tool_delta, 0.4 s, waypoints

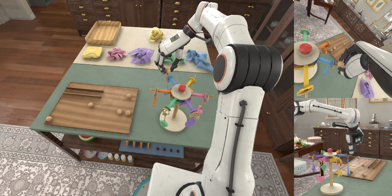R 112 515 599, -2 100 0, -98 -2 -17, 22, tips 23 46 177, 34 91 179, 9 86 178, -15 61 79, -32 60 72. Base. Camera 1587, 0 79 61, 100 0 0

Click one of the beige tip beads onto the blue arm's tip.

R501500501500500500504t500499500i500502500m500503500r500501500l501500500 B500500500
